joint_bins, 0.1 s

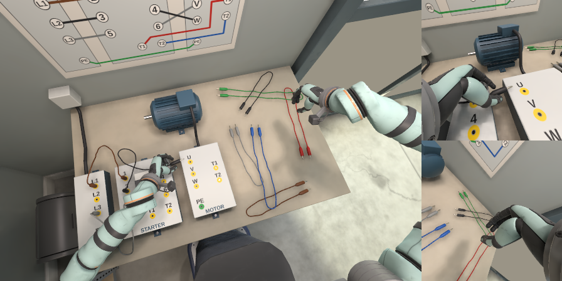R joints 107 86 -90 106 -118 70 -149, 555 -299 226, 0 0 -100, 100 0 0, 19, tips 13 24 104, 18 55 105, 3 55 105. L joints 39 54 -36 119 56 -67 103, 515 130 63, 10 -60 -79, -99 -17 0, 10, tips 12 -23 104, 13 -55 105, 5 -36 63. Torso joints 232. Base. Camera 331 86 781, 30 -14 -94, -27 -96 6

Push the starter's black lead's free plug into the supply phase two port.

128 128 128 128 128 128 128 62 128 128 128 128 128 128 128 128 128 128 128 128 128 128 128 128 19 128 124 128 128 132 128 128 128 128 128 128 128 128
